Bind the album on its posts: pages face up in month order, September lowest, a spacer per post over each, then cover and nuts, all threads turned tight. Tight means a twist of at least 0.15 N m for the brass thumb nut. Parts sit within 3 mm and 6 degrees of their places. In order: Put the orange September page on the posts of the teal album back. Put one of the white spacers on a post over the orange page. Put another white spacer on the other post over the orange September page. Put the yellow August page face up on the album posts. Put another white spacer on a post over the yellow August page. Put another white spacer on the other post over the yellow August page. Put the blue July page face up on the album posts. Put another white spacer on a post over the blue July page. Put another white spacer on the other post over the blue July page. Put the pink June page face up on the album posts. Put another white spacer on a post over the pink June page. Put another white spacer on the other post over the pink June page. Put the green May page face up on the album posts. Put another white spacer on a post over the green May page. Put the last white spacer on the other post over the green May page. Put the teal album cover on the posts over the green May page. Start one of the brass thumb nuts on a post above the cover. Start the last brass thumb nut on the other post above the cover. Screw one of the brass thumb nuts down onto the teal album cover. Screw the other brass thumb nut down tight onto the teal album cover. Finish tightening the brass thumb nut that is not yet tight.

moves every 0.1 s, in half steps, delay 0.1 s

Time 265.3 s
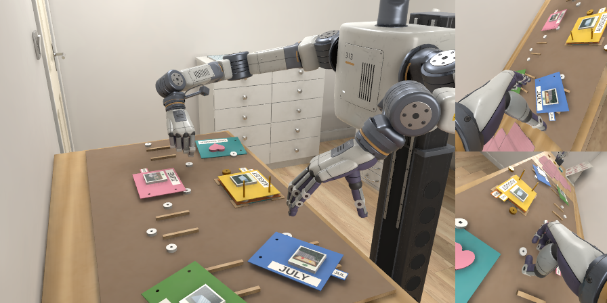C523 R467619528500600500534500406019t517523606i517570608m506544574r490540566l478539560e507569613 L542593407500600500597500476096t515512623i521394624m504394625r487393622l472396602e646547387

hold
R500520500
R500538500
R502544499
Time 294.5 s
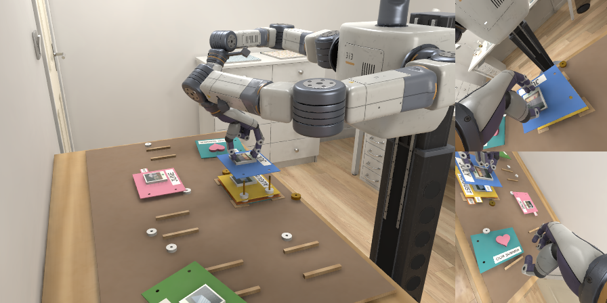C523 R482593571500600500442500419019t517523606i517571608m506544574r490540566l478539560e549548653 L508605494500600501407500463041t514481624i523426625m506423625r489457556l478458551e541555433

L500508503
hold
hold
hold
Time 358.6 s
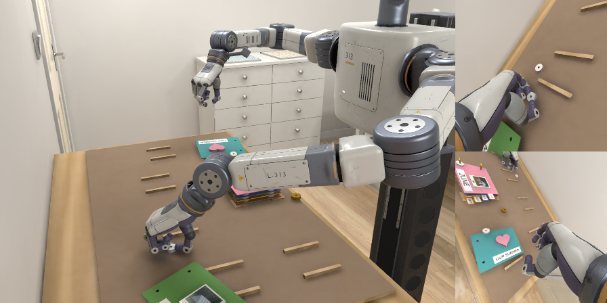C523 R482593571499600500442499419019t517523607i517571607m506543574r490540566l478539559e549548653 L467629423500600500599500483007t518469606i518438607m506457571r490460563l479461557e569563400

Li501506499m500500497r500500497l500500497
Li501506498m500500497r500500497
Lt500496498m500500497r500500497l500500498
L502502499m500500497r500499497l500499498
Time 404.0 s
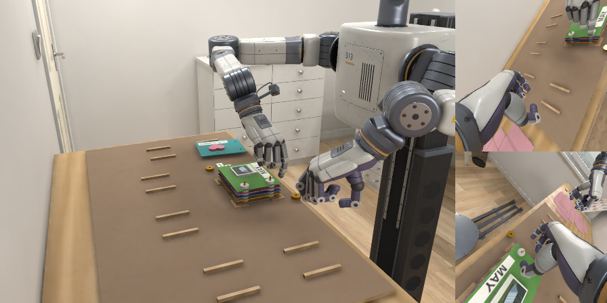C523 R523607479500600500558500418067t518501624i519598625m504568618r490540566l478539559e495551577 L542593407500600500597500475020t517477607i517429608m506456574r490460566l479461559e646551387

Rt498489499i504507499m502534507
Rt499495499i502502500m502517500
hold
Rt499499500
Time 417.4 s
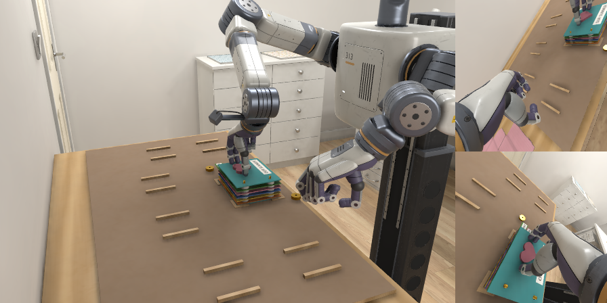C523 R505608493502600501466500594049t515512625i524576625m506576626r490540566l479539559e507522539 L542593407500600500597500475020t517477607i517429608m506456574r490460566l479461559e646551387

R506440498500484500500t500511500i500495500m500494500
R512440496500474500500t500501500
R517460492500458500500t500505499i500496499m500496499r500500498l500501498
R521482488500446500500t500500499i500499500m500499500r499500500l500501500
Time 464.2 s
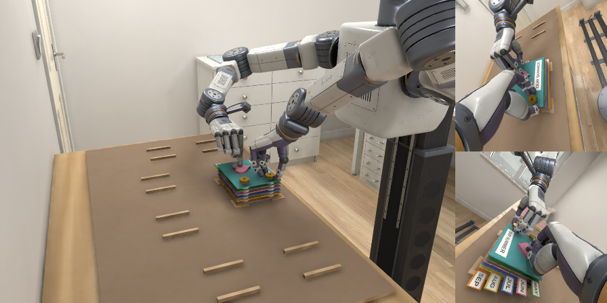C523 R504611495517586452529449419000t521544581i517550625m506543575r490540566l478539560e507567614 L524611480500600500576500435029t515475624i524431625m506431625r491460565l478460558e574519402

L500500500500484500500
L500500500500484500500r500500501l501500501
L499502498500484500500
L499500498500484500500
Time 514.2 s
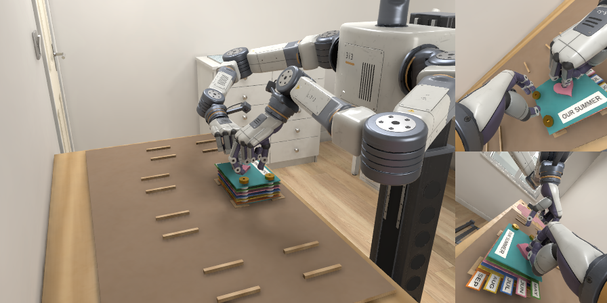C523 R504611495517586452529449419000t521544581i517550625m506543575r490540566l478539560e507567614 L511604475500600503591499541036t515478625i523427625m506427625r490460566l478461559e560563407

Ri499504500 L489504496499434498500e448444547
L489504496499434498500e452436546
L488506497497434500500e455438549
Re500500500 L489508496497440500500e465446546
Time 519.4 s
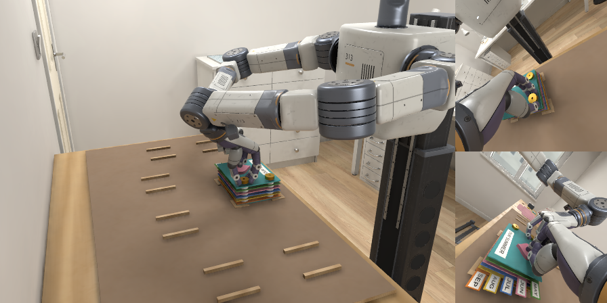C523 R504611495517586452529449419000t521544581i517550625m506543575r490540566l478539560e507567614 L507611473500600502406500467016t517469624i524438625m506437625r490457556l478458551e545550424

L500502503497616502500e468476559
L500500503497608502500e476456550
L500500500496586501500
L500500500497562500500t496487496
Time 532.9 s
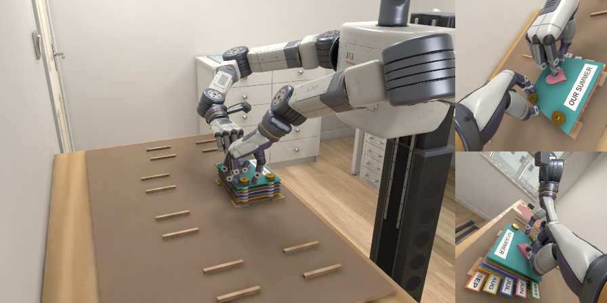C523 R504611495517586452529449419000t521544581i517550625m506543575r490540566l478539560e507566614 L508611474500600501599500512029t515475624i523432625m506431625r490460566l479461560e566533403

L497502500500382500500
L500502500499384498500i501499500e423506580
L500502500500388497500e431500586
L498502501498404497500t500499500i500501500m501500500
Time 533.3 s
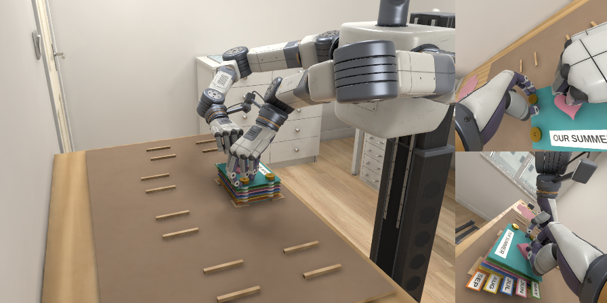C523 R504611495517586452529449419000t521544581i517550625m506543575r490540566l478539560e507566614 L507611474499600502559499580029t515475624i524432625m506431625r490460566l479461560e551535418

L501502502498426497500t500495499i499503499m501502499r500500499l500500499
L500502500500454497500t501490498i499505499m500504499r500500497l500500497
L502500499502480499500t501488497i499506499m500506498l501500497
L500500500500494500500t501490498r500500497
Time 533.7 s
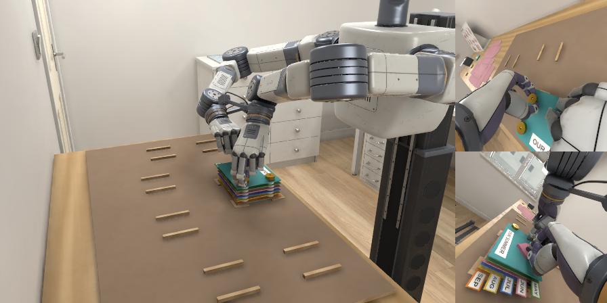C523 R504611495517586452529449419000t521544581i517550625m506543575r490540566l478539560e507566614 L507611474499600501534499594019t516470623i523436624m506435624r490460563l479461557e546538425

Lt500490498i500505499m500504499r500500497l501499497
hold
Lt500490497i499506498m500505499r500500497l500500498
L499500498500512500500t501489497i499506499r500499497l500500498
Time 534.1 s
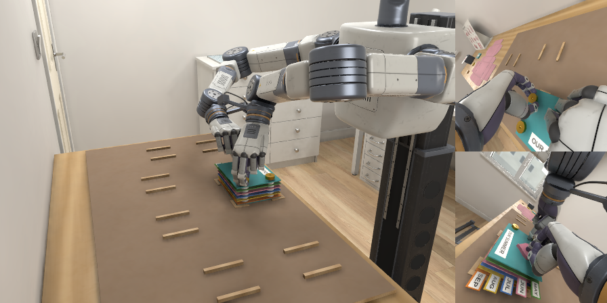C523 R504611495517586452529449419000t521544581i517550625m506543575r490540566l478539560e507566614 L507611474499600501534499594018t515469623i524436625m506436624r490460560l479460554e546538425

L499500498500538500500l500500498
L499500498500566500500t501491498i500505499m500503499r500499498l500499498e528478462
L499502498500592500500t500493498i500504499m500502500
L499502498500608500500t500492498r499499498l500499499e561476429
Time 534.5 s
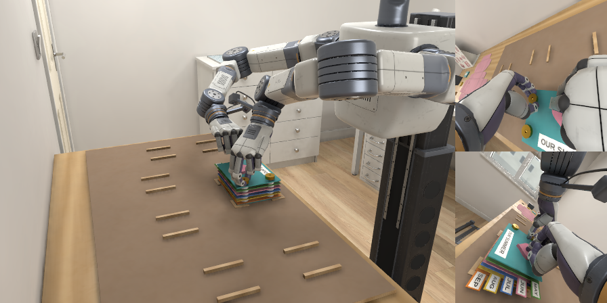C523 R504611495517586452529449419000t521544581i517550625m506543575r490540566l478539560e507566614 L507611474500600501577499564018t516470624i524437625m506437624r490459557l479460552e551534418

L502502499501614502500t501490497i499504499m500503499l500499499
L500502500501616502500t501488497i499505499m500504499r500499499e580488424
L500502500501616502500r500498499
L500502500501604502500l500499500e560482457
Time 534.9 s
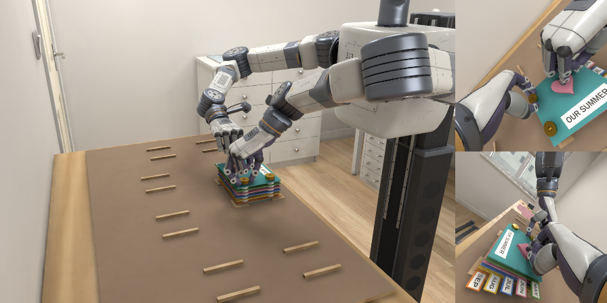C523 R504611495517586452529449419000t521544581i517550625m506543575r490540566l478539560e507566614 L508611474500600501599500486018t516469624i523437625m506437625r490457556l478459551e566531403

L500502500501582502500i499506498
L500502500500562500500
L498502501500554500500e504454515
L500502500500552500500t500491498i500505499m500503499
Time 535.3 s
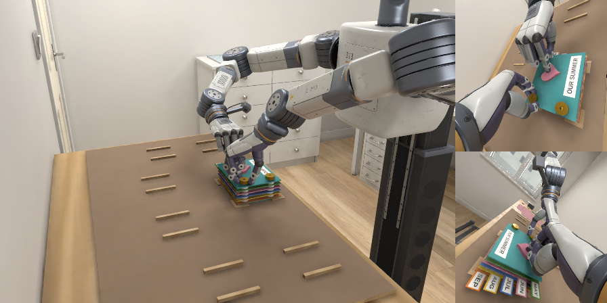C523 R504611495517586452529449419000t521544581i517550625m506543575r490540566l478539560e507566614 L508611474500600501582500443017t516469624i523437625m507436625r490457556l478458551e571524401

L497502500500548500500t500490497m499504498e497476510
L497502500500544500500e503530485
L497502500501544502500t501488496i499506498e509570467
L500502500501544502500i499505498e511588466
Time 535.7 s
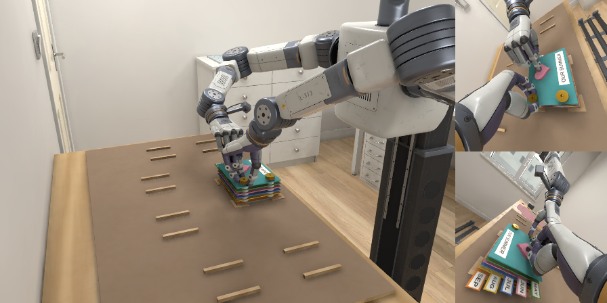C523 R504611495517586452529449419000t521544581i517550625m506543575r490540566l478539560e507566614 L508611473500600501563501423017t516470624i524437625m506437624r490457556l478458551e572527400

L500502500500544500500
L498502501500552500500
L498502501500570500500
Ri499503500 L497502500500586500500
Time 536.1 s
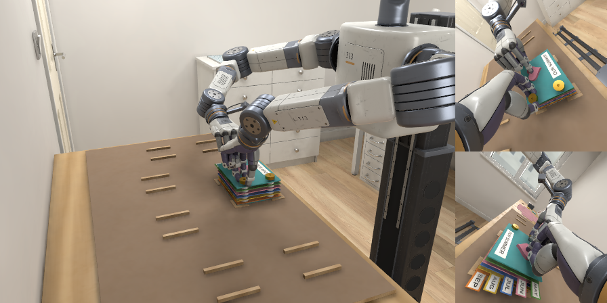C523 R504611495517586452529449419000t521544581i517550625m506543575r490540566l478539560e507566614 L508611473500600501521501402017t516469623i524437625m506437624r490457556l478458551e571542397

Ri499503500 L497502500498598501500
L498502501498610501500e430532553
L498502501498616501500t499489497i499506498
Ri499504500 L498502501498618501500e423504577
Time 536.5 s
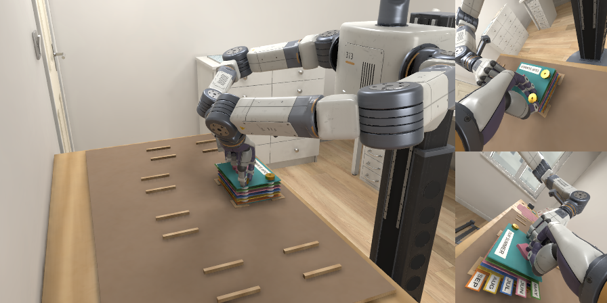C523 R504611495517586452529449419000t521544581i517550625m506543575r490540566l478539560e507566614 L507611473499600501455501411017t516469623i524437625m506437624r490457556l478458551e558550407

L498502501498618501500
L498502501497620500500e437494584
L498502501497618500500
L500500503497618502500e458484569
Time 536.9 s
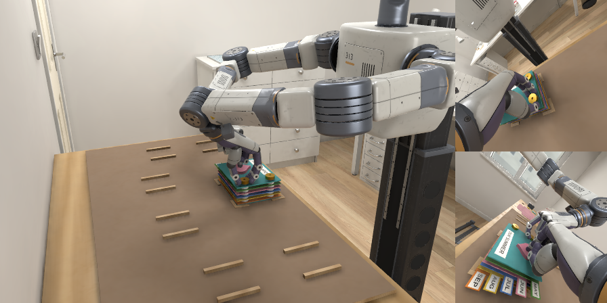C523 R504611495517586452529449419000t521544581i517551625m506543575r490540566l478539560e507566614 L507611473500600502403500475017t516469624i523437625m506437624r490457556l478458551e546550424

L501500502497616502500
L500500500496608501500e480480542
L500500500496588501500e485474532
L500500500498564501500e494468518
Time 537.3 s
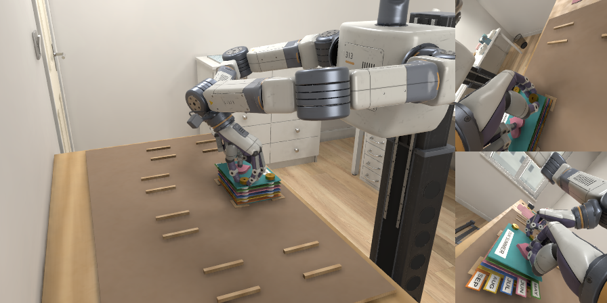C523 R504611495517586452529449419000t521544581i517551625m506543575r490540566l478539560e507566614 L507611474500600502415499553017t517469624i523437625m505438624r490457556l478458551e541546433

L499500498498536501500
hold
hold
Lt498490497i499506499m501502500
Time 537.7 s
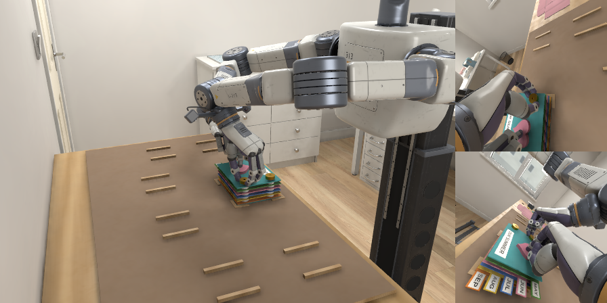C523 R504611495517586452529449419000t521544581i517551625m506543575r490540566l478539560e507566614 L507611474500600501421499561017t516469624i523437625m506438624r490457556l478458551e540543434

Lt499496499i500502500m500501500
Lt500501500i500499500m500499500
Lt501503500i500497500m499498500
Ri500502500 Lm500497500
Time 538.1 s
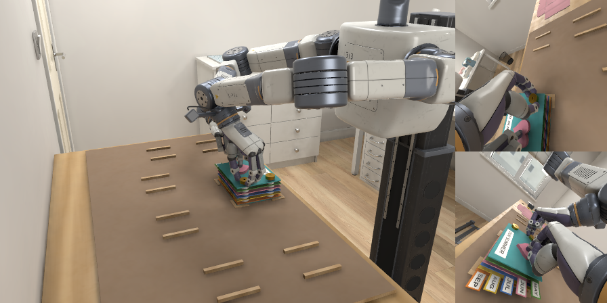C523 R504611495517586452529449419000t521544581i517551625m506543575r490540566l478539560e507566614 L507611474500600501421499561022t517472624i524434625m505436624r490457556l478458551e540543434

hold
hold
Lt499502500i500499500m500498500r500502504l501502503
L500500500500498500500l500501503
L500500500500478500500i500498500r500502507l500501504
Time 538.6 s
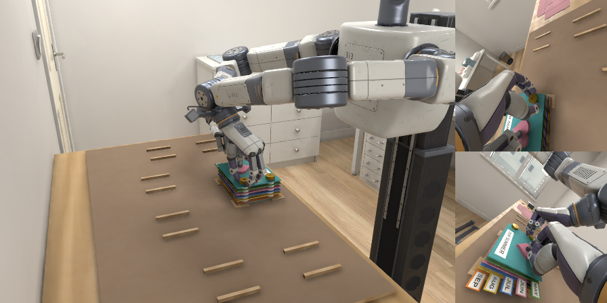C523 R504611495517586452529449419000t521544581i517550625m506543575r490540566l478539560e507566614 L507611474500600501421499561026t516474624i524433625m506433624r490458559l478459553e541543434

Ri499503500 L499502498500452500500t499501501m501499501r500500504l500501502
L499502498502424499500t499501501m501499501r500500502l501502504e508516481
L500502500502402499500r500500502l501501504
L499502498502388499500l501501503e525514454
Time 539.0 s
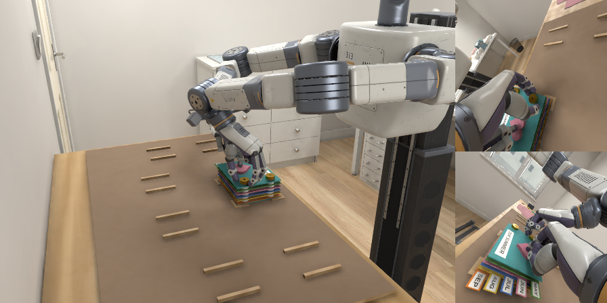C523 R504611495517586452529449419000t521544581i517551625m506543575r490540566l478539560e507566614 L507611474499600501401499515028t514475624i524431625m507432625r490459563l479461558e542546430

L500502497502384499500r500500502
L500502497502384499500r500500502l500500501e545510428
L502502499502384499500
L499502498502382499500r500501501e565500418
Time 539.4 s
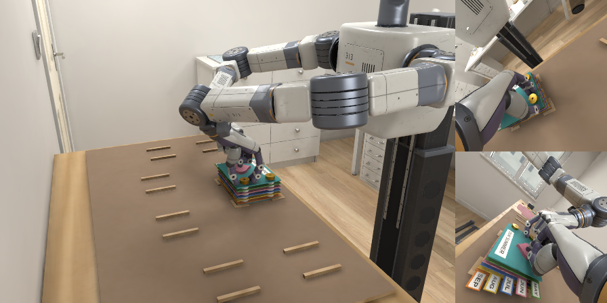C523 R504611495517586452529449419000t521544581i517551625m506543575r490540566l478539560e507566614 L507611473499600500423500436030t514476625i524431625m507432625r490459565l479461559e551549416

Re502504503 L500502500502382499500
L503502500502382499500t503497499e575482427
L503502500500382500500
L499502498501394502500t501499500e563454454
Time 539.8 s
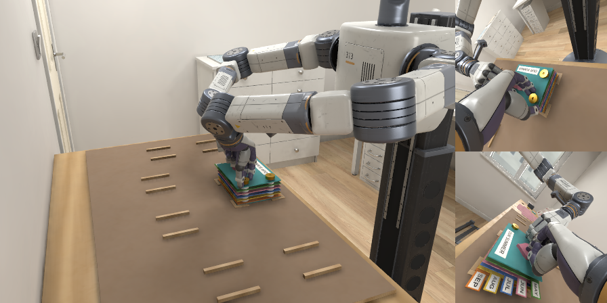C523 R504611495517586452529449419000t521544581i517550625m506543575r490540566l478539560e507567614 L507611473500600500498500400028t516475624i524431625m507431625r490460566l479461560e566545401

L500502500503410500500
L500502500503422500500t499501500m499499500
L500502503500436500500e510420510
L500500500500450500500e496412527
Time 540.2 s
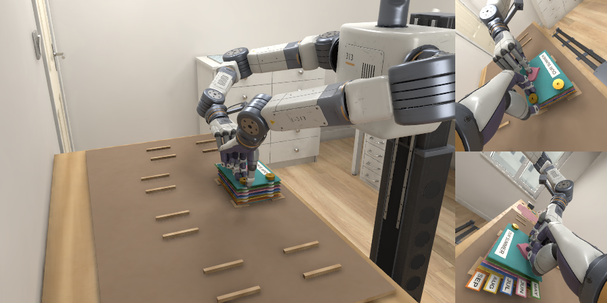C523 R504611495517586452529449419000t521544581i517550625m506543575r490540566l478539560e507567614 L507611473499600501549501413029t515475624i524431625m506431625r490460566l479461560e572532399

L498500501500458500500
L500502500502460499500
L500502500500462497500e493462523
L500502500500462497500m501501500e502512493
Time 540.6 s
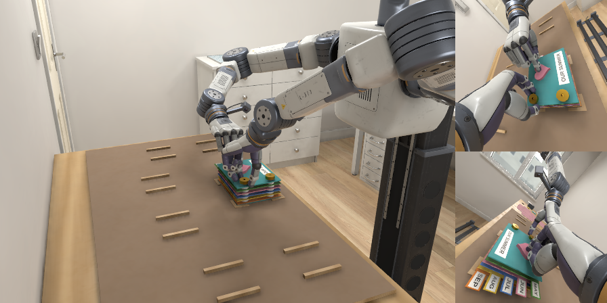C523 R504611495517586452529449419000t521544581i517551625m506543575r490540566l478539560e507567614 L508611474500600501575501434030t515476624i524431625m506430625r490460566l479461560e570518405

L500502500499448498500e506558469
L499502498499430498500
Ri500502500 L498502497500418500500
L497502500500404500500e458532524
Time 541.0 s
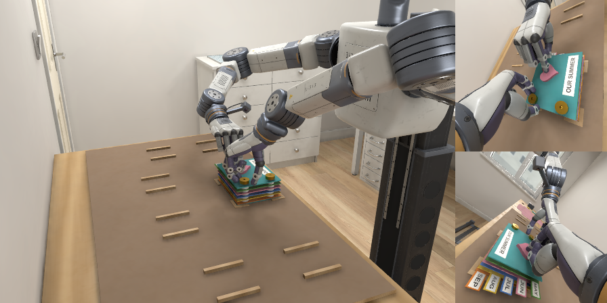C523 R504611495517586452529449419000t521544581i517550625m506543575r490540566l478539560e507567614 L508611474500600501596500474029t515475624i524431625m507432625r490460566l479461560e570529401

L496502501500390500500
L496502501500384500500e421512568
L498502501499384498500m499500501
L500502500499386498500e427516581
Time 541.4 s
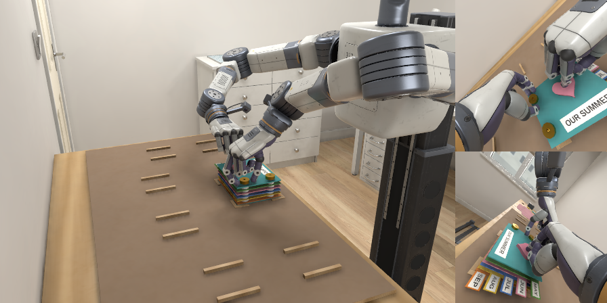C523 R504611495517586452529449419000t521544581i517550625m506543575r490540566l478539560e507567614 L507611474499600502585500552029t515476624i524431625m507432625r490460566l479461560e555532413

L500502500500394497500t500497500i500503500m500503500
L500502500499414496500t501497500i500501500m500502499
Ri499502500 L501502502499438496500t501492499i500503500m500504499r500499498l500499498
L500502500499468498500t501488497i499505499m500506498r500500497l501500497e484504525
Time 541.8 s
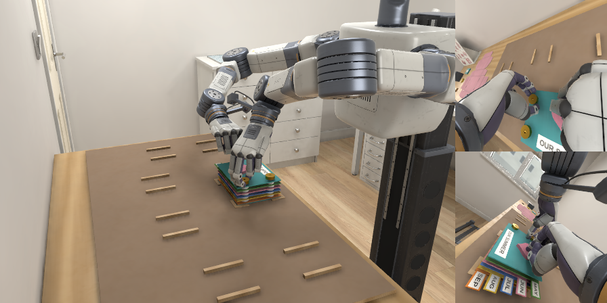C523 R504611495517586452529449419000t521544581i517550625m506543575r490540566l478539560e507567614 L507611474500600501539499592023t515472624i524433625m506434625r490460565l478461559e546537424

Lt501488497i499506499m500506498r500500497l501499497
L500500500500498500500t501489497i499506499m500506498r500500497l501499498
L499500498t501489497i500503499r500500497l500500498
Li500503499m500506498r500500497l500500498
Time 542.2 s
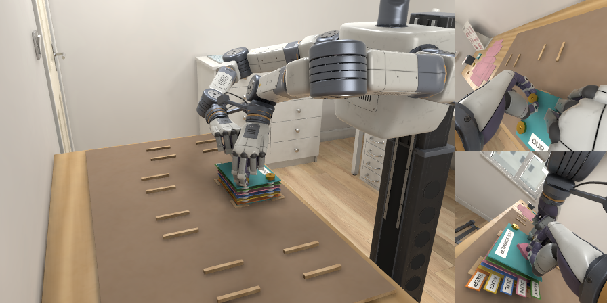C523 R504611495517586452529449419000t521544581i517550625m506543575r490540566l478539560e507567614 L507611474499600501534500594017t516469623i523437625m506436624r490460561l479460556e546536426

L499500498500504500500t501488497i500503499m499506498r500500497l500500498
L499500498500524500500r500499497l500499498
L499500498500552500500l500499498
L500500497500582500500
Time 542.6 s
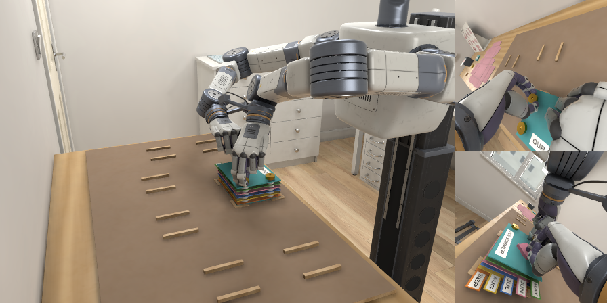C523 R504611495517586452529449419000t521544581i517551625m506543575r490540566l478539560e507567614 L507611474500600501545500589017t516469624i523437624m506437624r490459558l479459553e548535423

L500502497500602500500t499489496r500499498l500499498e553478435
L500502497501614502500
L499502498501618502500e580484418
L499500498501620502500r499499499
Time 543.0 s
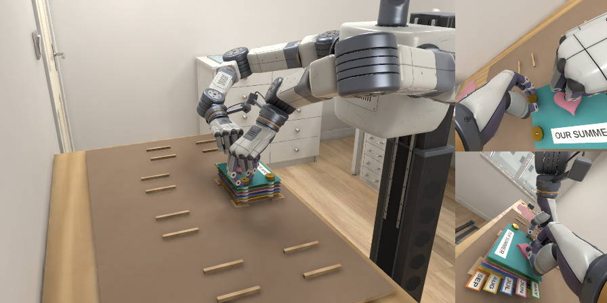C523 R504611495517586452529449419000t521544581i517550625m506543575r490540566l478539560e507567614 L508612474500600501597499526017t517469623i523437624m505437624r490458556l478458551e561531408

L500500497498614501500e572484445
L499500498500592503500
L499500498501568502500t497489497r500499500e527474489
Ri499503500 L500502500503554500500
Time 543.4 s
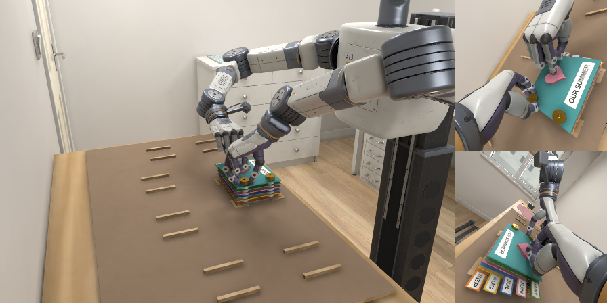C523 R504611495517586452529449419000t521544581i517550625m506543575r490540566l478539560e507567614 L508612474500600500594500465017t517468623i523437624m505437624r490458556l478458551e571527401

L498502501502550499500e498450520
L499502498500548500500
L497500500500544500500e496478514
L497500500501540502500
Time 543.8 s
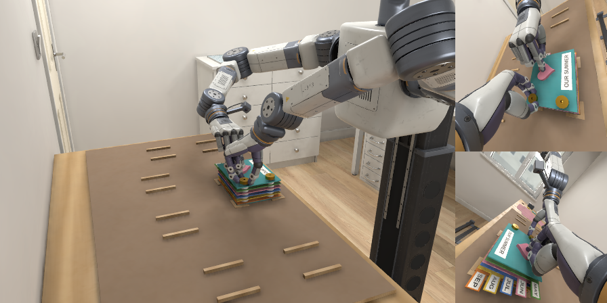C523 R504611495517586452529449419000t521544581i517551625m506543575r490540566l478539560e507567614 L508611474500600500573500432017t516468623i523437624m505436624r490457556l478458551e571519404

L497502500501540502500e509568467
L497500500500542500500e512592460
L497500500500542500500
L497500500500542500500e502578483
